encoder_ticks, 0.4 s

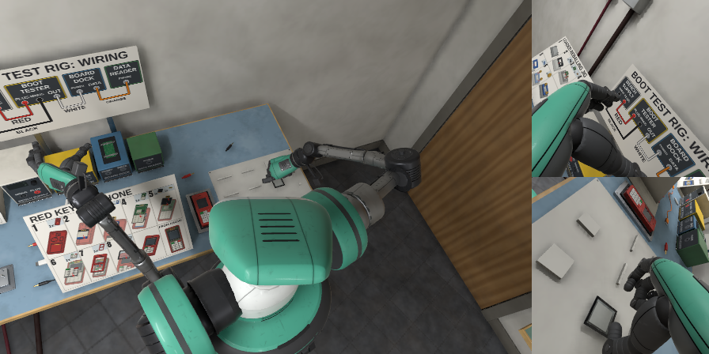R joints 38 86 -73 102 123 -33 -97, 365 -357 36, 22 -7 -97, 21 98 -2, 29, tips 16 17 107, 16 77 108, 6 44 74, -10 40 66, -22 39 60. L joints 26 -8 5 133 -11 -76 73, 540 239 460, 86 -44 -27, -47 -88 -4, 96, tips 15 12 123, 21 -106 124, 4 -106 125, -13 -107 122, -28 -104 102. Torso joints 341. Base. Camera -147 215 1326, 36 -36 -86, -56 -82 11
2484,3028,1214,3213,3452,1669,939,29,16,17,107,16,77,108,6,44,74,-10,40,66,-22,39,60,2349,1952,2109,3563,1924,1179,2882,96,15,12,123,21,-106,124,4,-106,125,-13,-107,122,-28,-104,102,341,0,0,2048

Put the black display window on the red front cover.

2483,2996,1219,3145,3481,1606,920,29,15,16,107,16,77,108,6,44,74,-10,40,66,-21,39,60,2349,1952,2109,3564,1923,1179,2882,96,15,12,123,21,-106,124,4,-106,125,-13,-107,122,-28,-104,102,341,0,0,2048
